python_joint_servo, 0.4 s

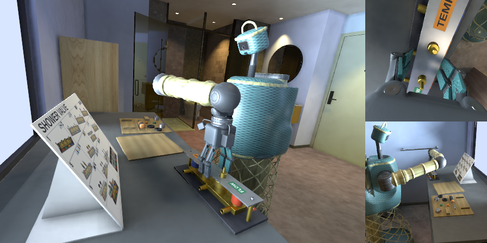R joints 100 -5 90 81 -80 -90 3, 644 338 79, 0 0 -100, -99 13 0, 69. Torso joints 497. Base. Camera 1056 693 364, -58 -78 -25, -81 58 9
arm.servo_j([1.741, -0.088, 1.565, 1.417, -1.397, -1.573, 0.061])
arm.gripper.move(0.069)
torso.move(0.497)
base.move(0.000, 0.000, 0.000)

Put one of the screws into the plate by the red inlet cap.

arm.servo_j([1.741, -0.088, 1.562, 1.419, -1.397, -1.570, 0.063])
arm.gripper.move(0.049)
